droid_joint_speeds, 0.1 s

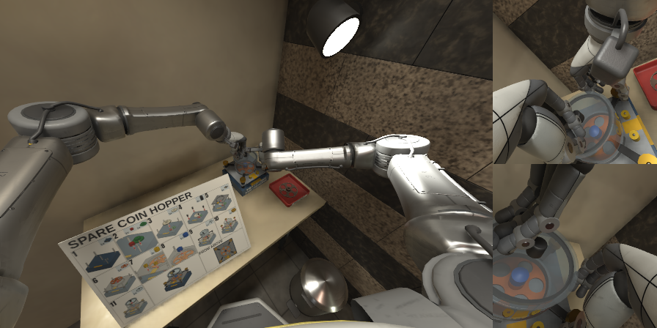R joints 62 52 -78 110 35 -74 92, 679 -186 107, -1 1 -100, 98 -19 -1, 43, tips 13 18 135, 24 77 135, 6 77 136, -11 78 132. L joints 88 33 -89 75 -95 39 -161, 674 -72 165, 0 0 -100, -70 72 -1, 0, tips 18 -46 132, 24 -58 133, 6 -60 134, -11 -64 132. Torso joints 765. Base. Head -10 44. Camera 133 -16 647, 71 -12 -70, -17 -99 0

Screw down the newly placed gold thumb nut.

[-0.13, 0.33, -0.03, 0.46, -0.11, -0.05, 0.13, 0.65, 0.004, 0.009, 0.001, 0.000, 0.000, 0.000, 0.000, 0.000, 0.000, 0.000, 0.000, 0.000, 0.00, 0.01, 0.00, 0.01, 0.00, 0.00, 0.00, 1.00, 0.000, -0.017, -0.009, 0.000, 0.000, 0.000, 0.000, 0.000, 0.000, 0.000, 0.000, 0.000, -0.004, 0.000, 0.000, 0.00, 0.00, 0.00]
